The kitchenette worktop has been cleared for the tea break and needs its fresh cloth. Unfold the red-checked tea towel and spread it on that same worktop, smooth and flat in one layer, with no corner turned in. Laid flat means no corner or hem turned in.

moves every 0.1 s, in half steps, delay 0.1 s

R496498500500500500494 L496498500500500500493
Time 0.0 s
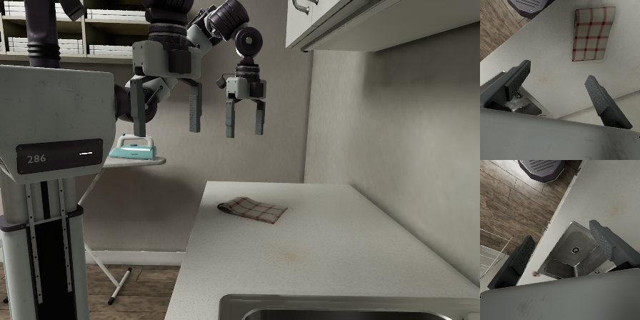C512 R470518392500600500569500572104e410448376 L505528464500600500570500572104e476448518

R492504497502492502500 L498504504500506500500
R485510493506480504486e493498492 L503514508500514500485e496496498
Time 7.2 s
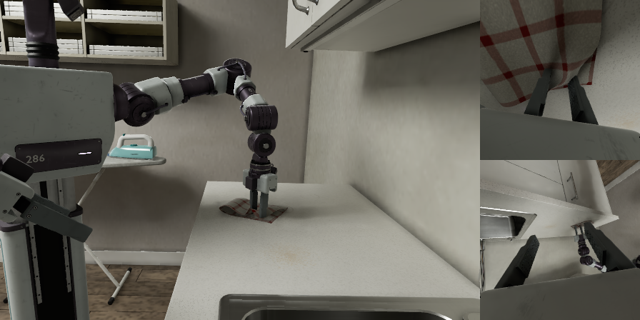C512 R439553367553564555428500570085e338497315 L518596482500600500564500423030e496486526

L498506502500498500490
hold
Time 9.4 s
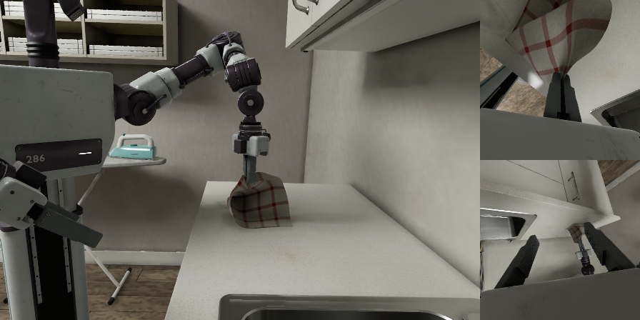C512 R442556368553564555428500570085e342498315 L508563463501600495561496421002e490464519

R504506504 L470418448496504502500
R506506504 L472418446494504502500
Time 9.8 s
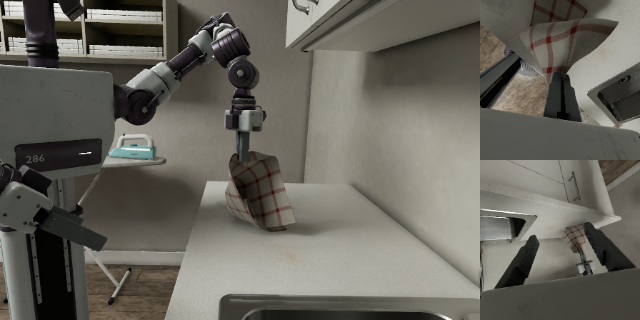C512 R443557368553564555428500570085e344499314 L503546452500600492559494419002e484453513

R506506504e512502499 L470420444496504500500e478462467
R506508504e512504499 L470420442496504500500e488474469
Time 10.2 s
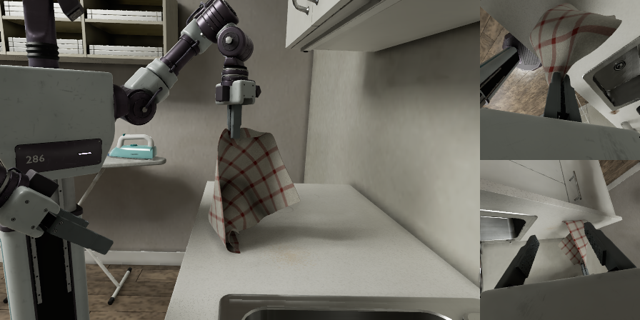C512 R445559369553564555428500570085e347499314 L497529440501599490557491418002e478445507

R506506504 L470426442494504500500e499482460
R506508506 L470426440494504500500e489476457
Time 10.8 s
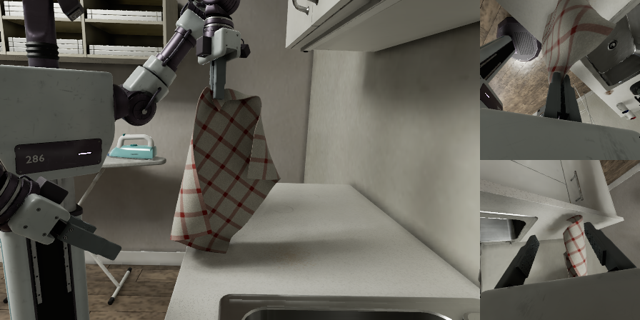C512 R448561370553564555428500570085e350500314 L488506420500599483553486417002e476439495

R504504506 L479454461484504503500
L488474479
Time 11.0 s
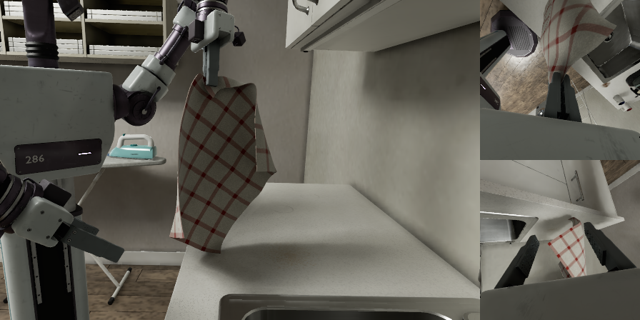C512 R449562370553564555428500570085e351500314 L485500414500598478552481417002e474437494

L496490494494500500500
hold
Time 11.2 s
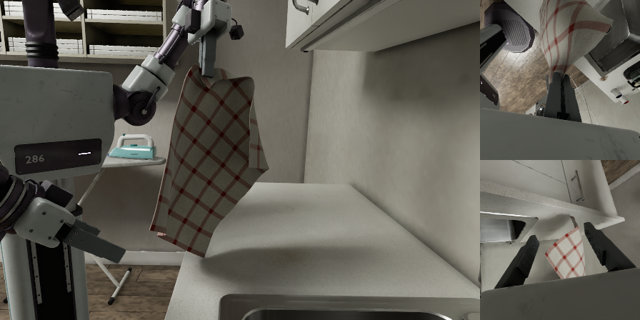C512 R449563370553564555428500570085e352500314 L484497411499597474552479417002e473437493

hold
hold
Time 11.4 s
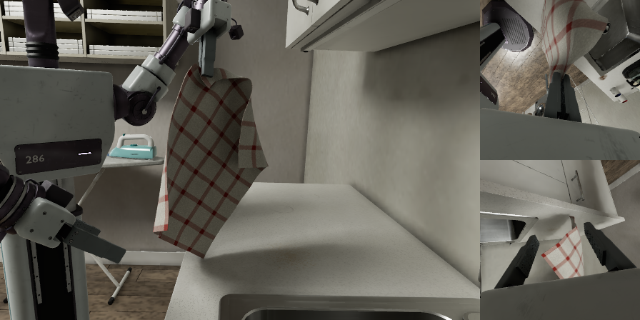C512 R449563370553564555428500570085e352500314 L484497411499596473552478417002e474437494

hold
hold
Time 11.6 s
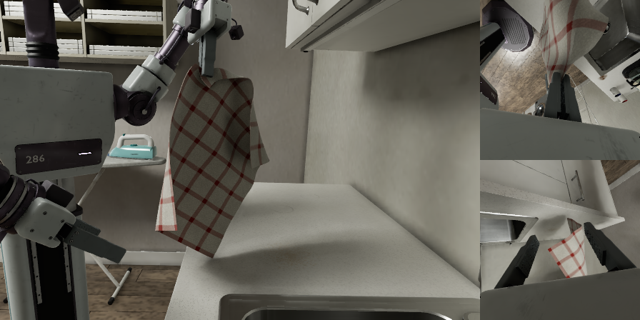C512 R449563370553564555428500570085e352500314 L484497411499596473552478417002e474437494

L500500502
hold
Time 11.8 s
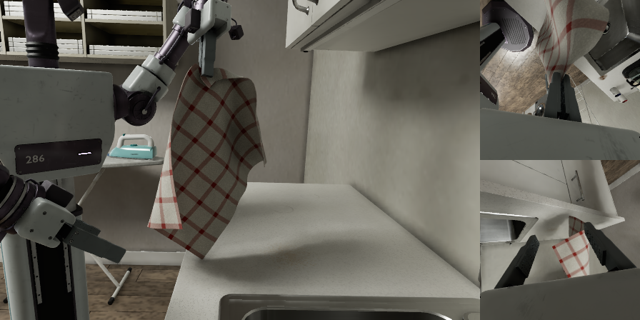C512 R449563370553564555428500570085e352500314 L484497411499596473552478417002e474437494

hold
hold
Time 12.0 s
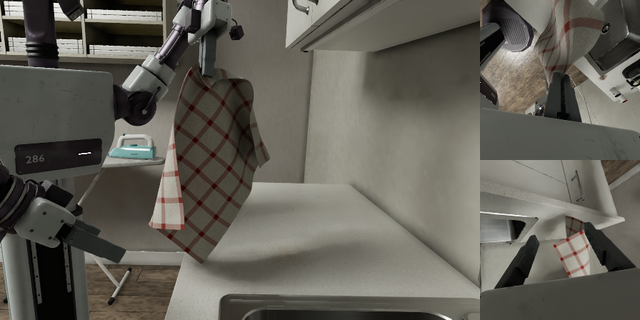C512 R449563370553564555428500570085e352500314 L484497411499596473552478417002e474437494

hold
hold
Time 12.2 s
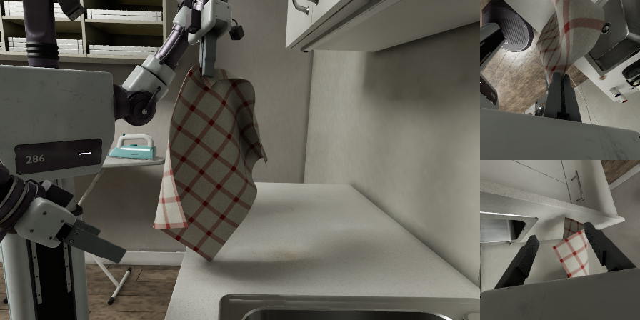C512 R449563370553564555428500570085e352500314 L484497411499596473552478417002e474437494

hold
hold
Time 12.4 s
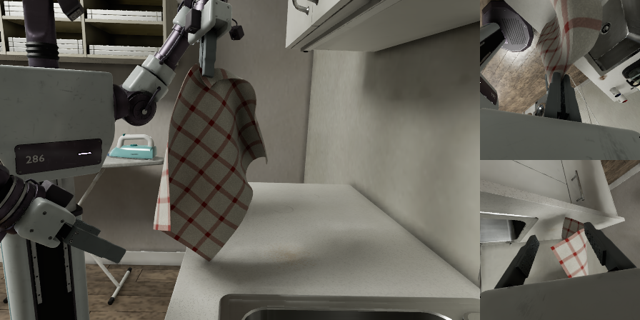C512 R449563370553564555428500570085e352500314 L484497411499596473552478417002e474437494

hold
hold
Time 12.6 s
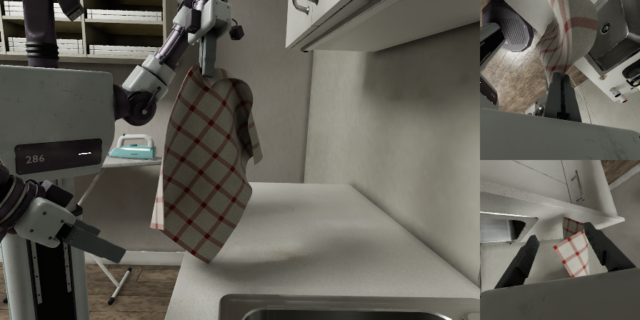C512 R449563370553564555428500570085e352500314 L484497411499596473552478417002e474437494

hold
hold
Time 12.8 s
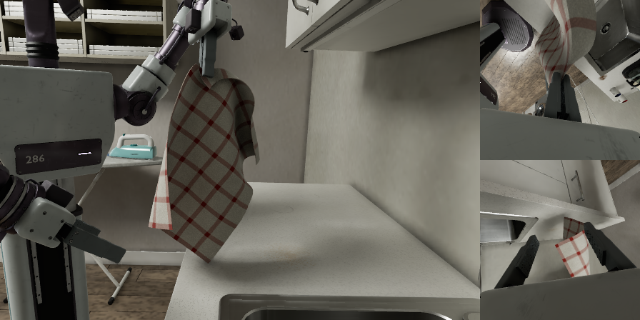C512 R449563370553564555428500570085e352500314 L484497411499596473552478417002e474437494

hold
hold
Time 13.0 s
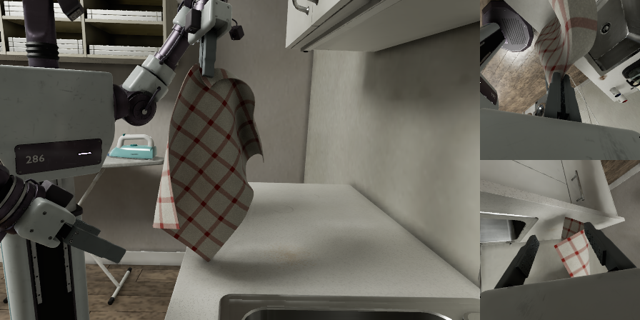C512 R449563370553564555428500570085e352500314 L484497411499596473552478417002e474437494

hold
hold
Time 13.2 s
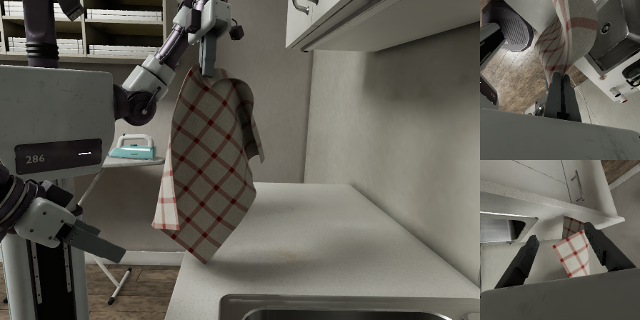C512 R449563370553564555428500570085e352500314 L484497411499596473552478417002e474437494

hold
hold
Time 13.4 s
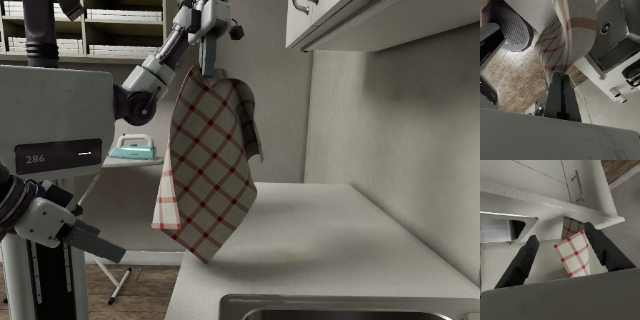C512 R449563370553564555428500570085e352500314 L484497411499596473552478417002e474437494

hold
hold
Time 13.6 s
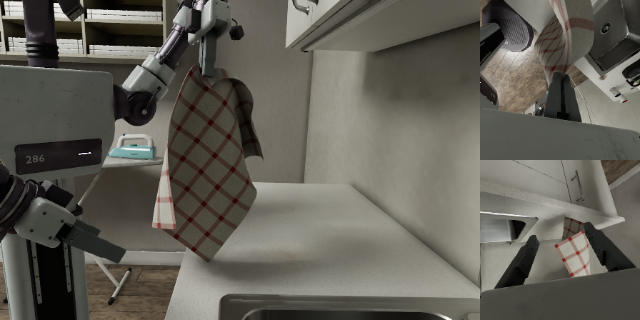C512 R449563370553564555428500570085e352500314 L484497411499596473552478417002e474437494

hold
hold
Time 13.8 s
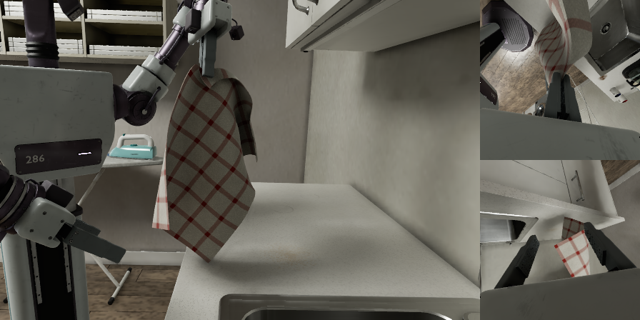C512 R449563370553564555428500570085e352500314 L484497411499596473552478417002e474437494

hold
hold
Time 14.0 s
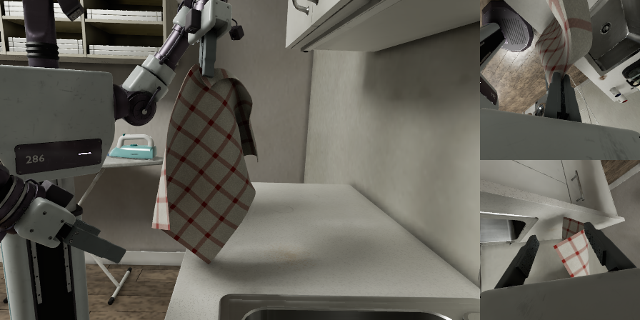C512 R449563370553564555428500570085e352500314 L484497411499596473552478417002e474437494

hold
hold
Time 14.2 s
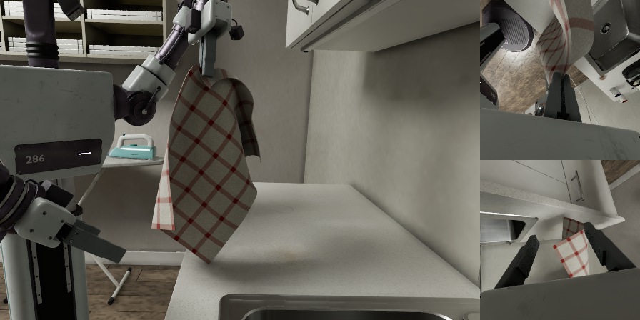C512 R449563370553564555428500570085e352500314 L484497411499596473552478417002e474437494

hold
hold
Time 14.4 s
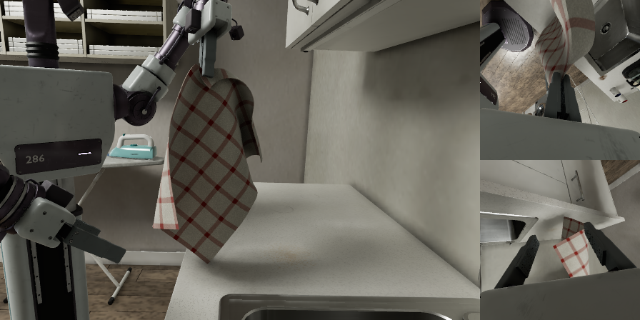C512 R449563370553564555428500570085e352500314 L484497411499596473552478417002e474437494

hold
hold
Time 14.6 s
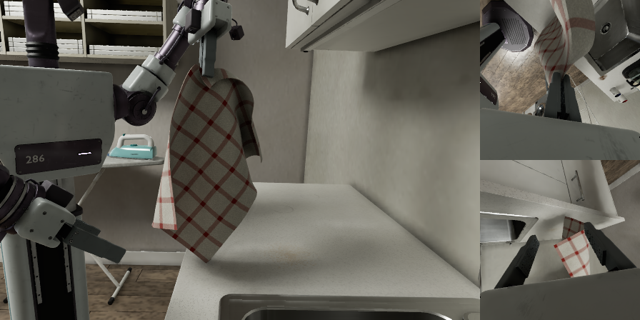C512 R449563370553564555428500570085e352500314 L484497411499596473552478417002e474437494

hold
hold
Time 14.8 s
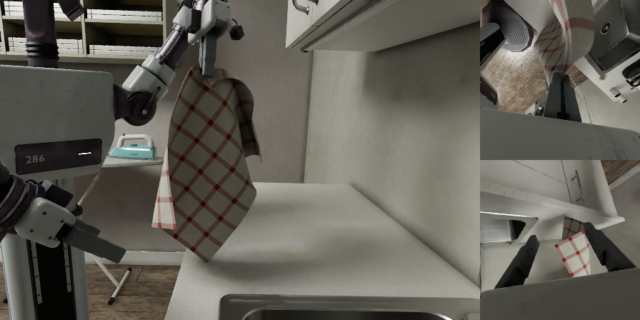C512 R449563370553564555428500570085e352500314 L484497411499596473552478417002e474437494

hold
hold
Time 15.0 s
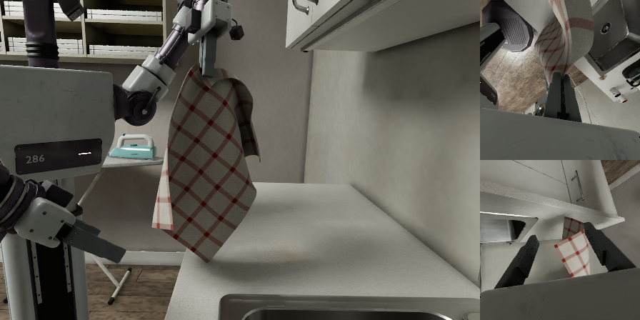C512 R449563370553564555428500570085e352500314 L484497411499596473552478417002e474437494

hold
hold
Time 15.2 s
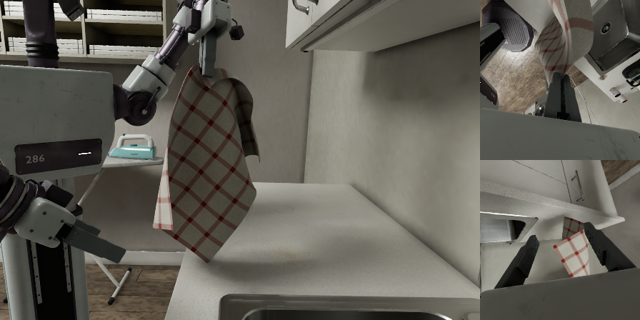C512 R449563370553564555428500570085e352500314 L484497411499596473552478417002e474437494

hold
hold
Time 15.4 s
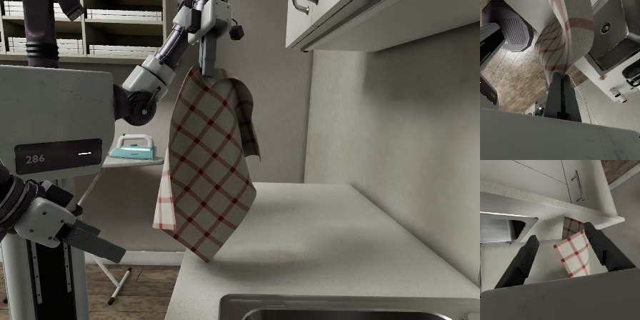C512 R449563370553564555428500570085e352500314 L484497411499596473552478417002e474437494

hold
R504498504502490500497
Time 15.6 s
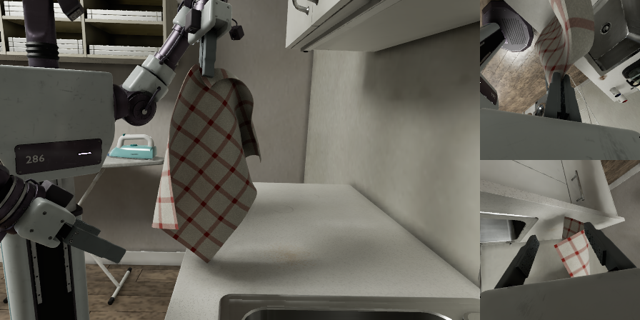C512 R449563370553564555428500570085e352500314 L484497411499596473552478417002e474437494

R513496507502480500496
R521496511502472500500
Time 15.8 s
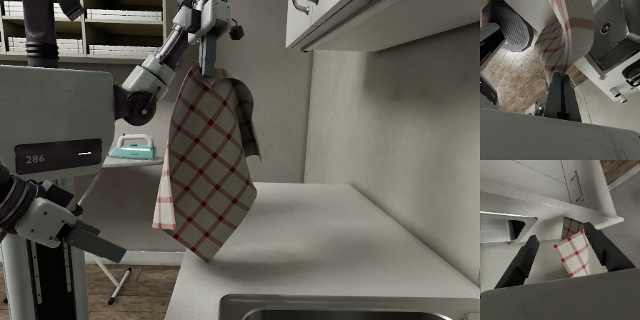C512 R449563371552564557426500568083e353500314 L484497411499596473552478417002e474437494

R523496512502468498500
R525496512502466498500
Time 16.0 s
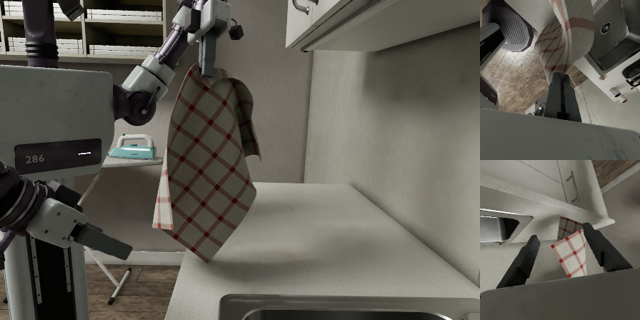C512 R451562371546564562420499560081e358500314 L484497411499596473552478417002e474437494

R523496512502464500497
R523496512502464500500
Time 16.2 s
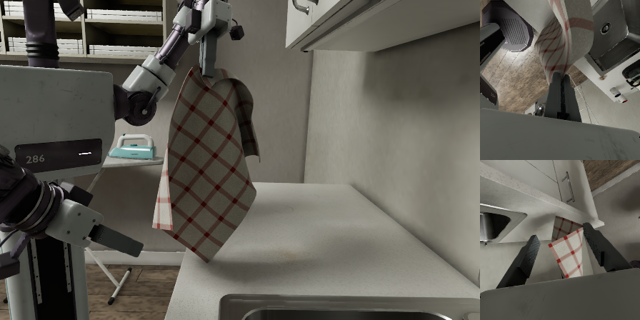C512 R454562372538563568413499550081e364499315 L484497411499596473552478417002e474437494

R523496510502464500500
R523496510502464500500
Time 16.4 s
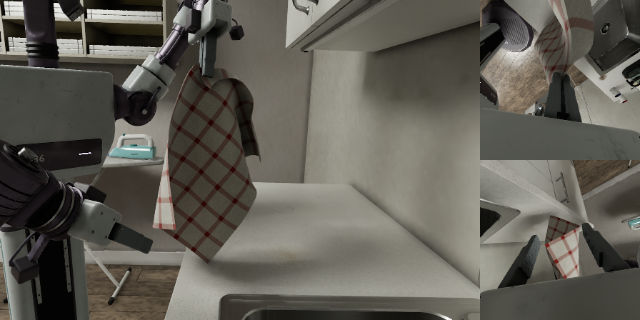C512 R457562373529562573407499538078e372498316 L484497411499596473552478417002e474437494

R523496508502464500497
R523498508502464500500
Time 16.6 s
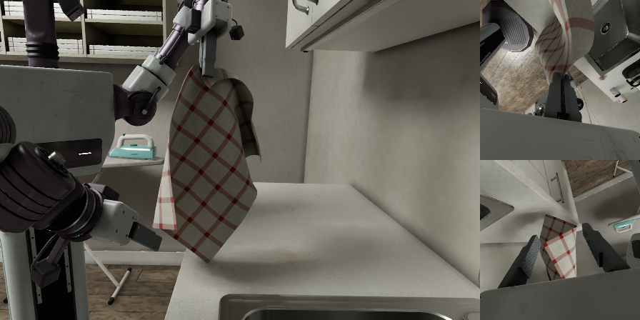C512 R459561374519561577403499525078e381497319 L484497411499596473552478417002e474437494

R521496509502464500500
R521496509502464500500
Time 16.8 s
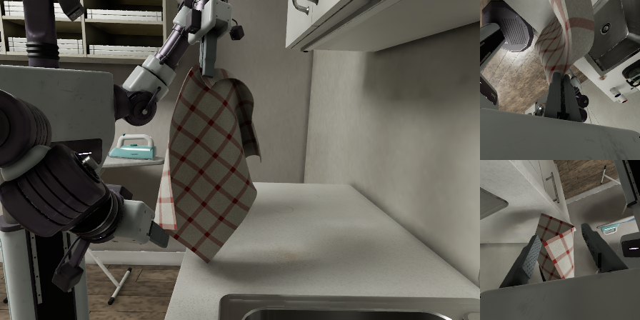C512 R462561375508561579401498512075e390495323 L484497411499596473552478417002e474437494

R521496507502466498496
R523496506502464498500
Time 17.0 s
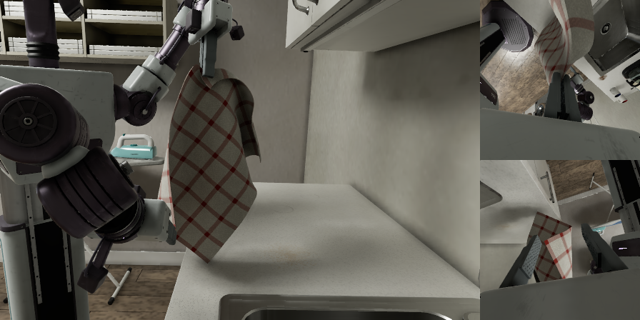C512 R464561376498560580400498499075e400493329 L484497411499596473552478417002e474437494

R523496506502464500500
R521496507502464500500
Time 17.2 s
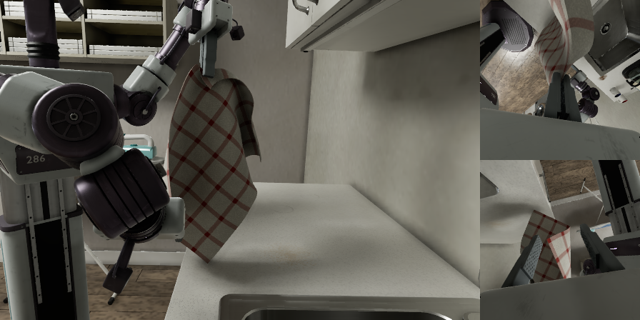C512 R466561376491559580401499489071e409491337 L484497411499596473552478417002e474437494

R518498505502464500496
R515498507502466500500
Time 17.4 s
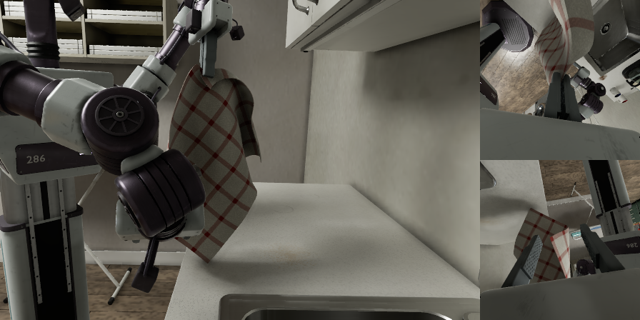C512 R470560377477558578404499473071e418492345 L484497412499596473552478417002e474437494

R509498513502470500495e544548555
R498498522502478500500e520528527
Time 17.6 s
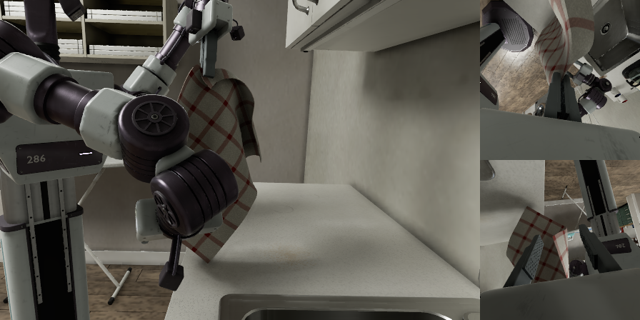C512 R472560377468558575408500460067e425496353 L484497412499596473552478417002e474437494

R484500529500486500494e503500508
R475498540
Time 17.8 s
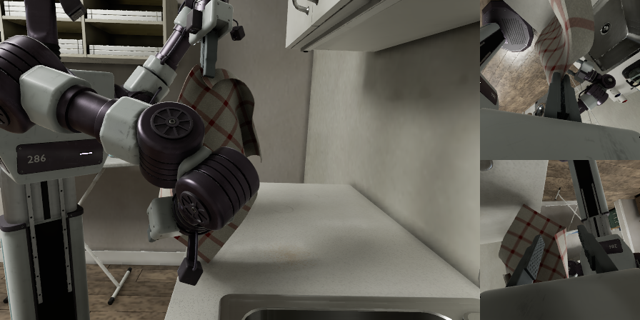C512 R473560379461557572412500452062e428499356 L484497412499596473552478417002e474437494

R471498546500500500495
R473496542
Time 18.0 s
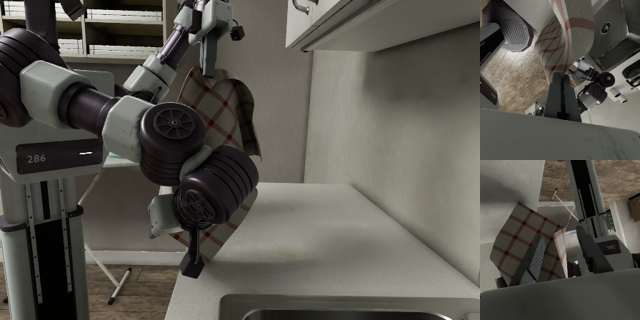C512 R471560383459557571414500450056e427496356 L484497411499596473552478417002e474437494

R478498532
R487498517
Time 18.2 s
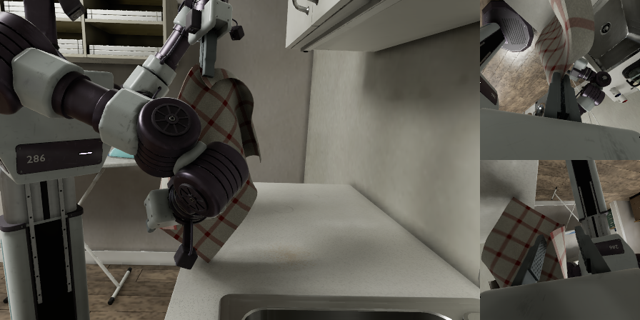C512 R468560388459557571413500450052e425492354 L484497412499596473552478417002e474437494

hold
hold
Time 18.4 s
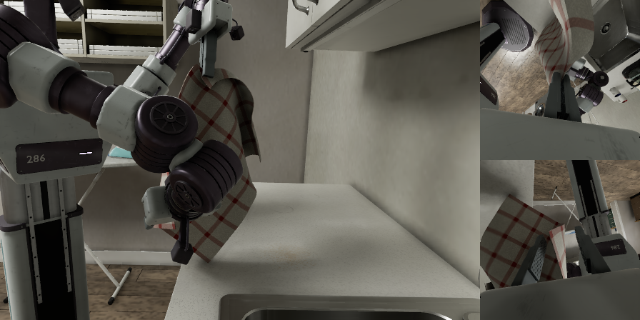C512 R467560390459557571413500450052e424490354 L484497412499596473552477417002e474437494

hold
R496498500500500498460
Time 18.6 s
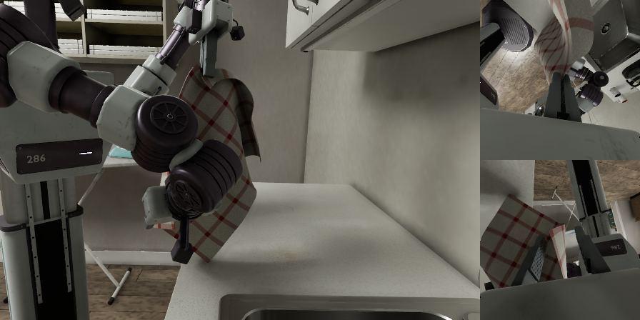C512 R467560390459557571413500450052e424490354 L484497411499596473552478417002e474437494

R496498500500500498460
R496498500500500500460
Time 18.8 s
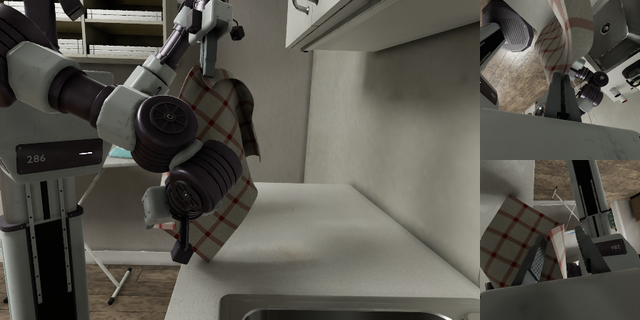C512 R467560390459558571413500450051e424490354 L484497411499596473552478417002e474437494

R496500500500500500460
R496500500500500500465
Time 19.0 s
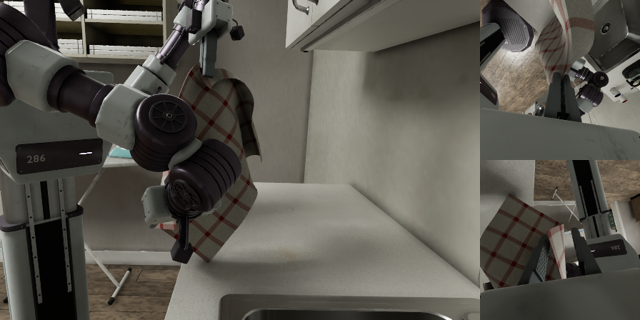C512 R467560390459558571413500450035e424490353 L484497412499596473552478417002e474437494

hold
hold
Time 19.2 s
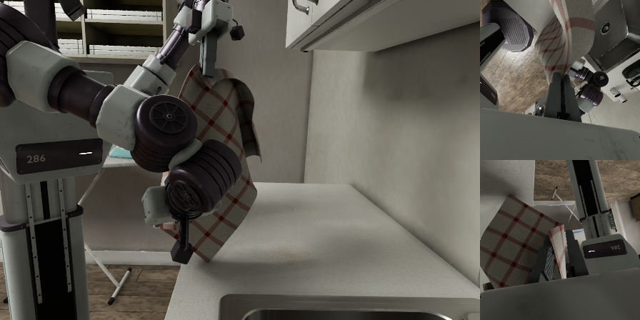C512 R467560390459558571413500450017e424490353 L484497412499596473552478417002e474437494

hold
hold
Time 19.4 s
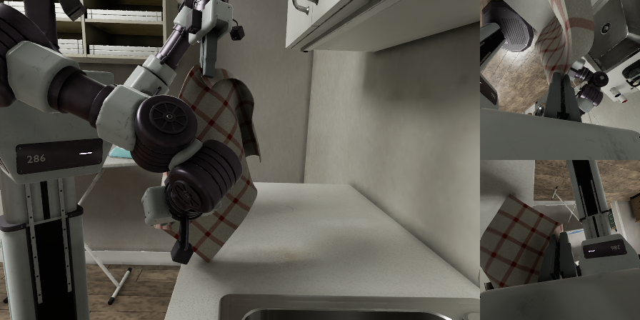C512 R467560390459558571413500450002e424490353 L484497412499596473552478417002e474437494

hold
hold
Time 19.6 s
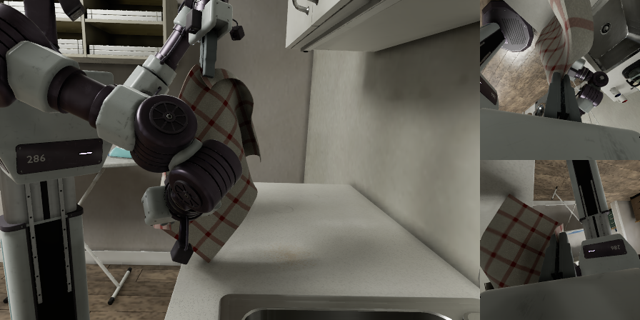C512 R467560390459558571413500450002e424490353 L484497412499596473552478417002e474437494

hold
hold
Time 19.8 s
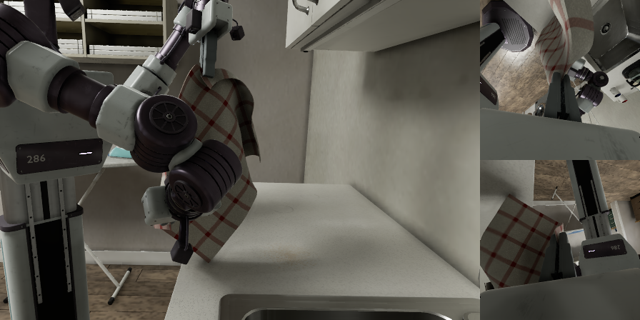C512 R467560390459558571413500450002e424490353 L484497412499596473552478417002e474437494

hold
R492492501498504500500 L493500513502492502500
R486486499494508498500 L490500527506484506500
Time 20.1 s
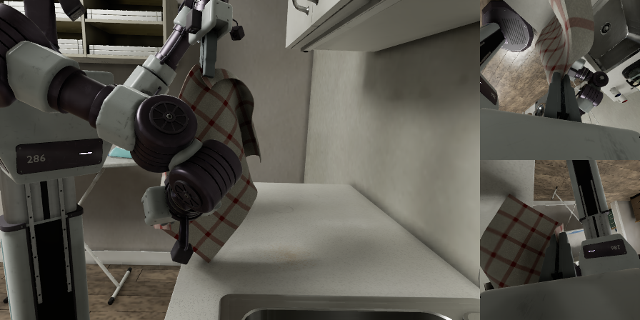C512 R467560390459558571413500450002e424490353 L484497412499596473552478417002e474437494

R482478497490512499500 L485500539509476509500
R478474500488514499500 L483502547509470513500
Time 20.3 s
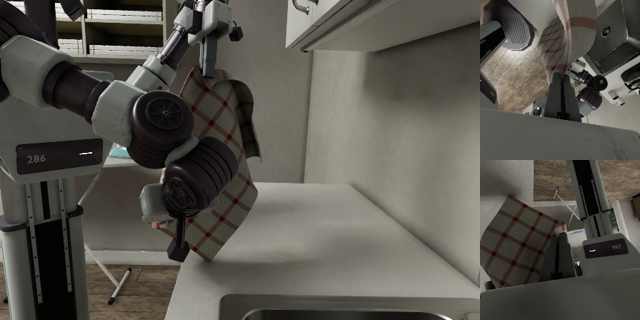C512 R466559390461559571412499453002e422488352 L484497414498597475557480420002e473437495

R478472498488516499500 L483502549509468513500
R478472498488518499500 L486504551511466515500
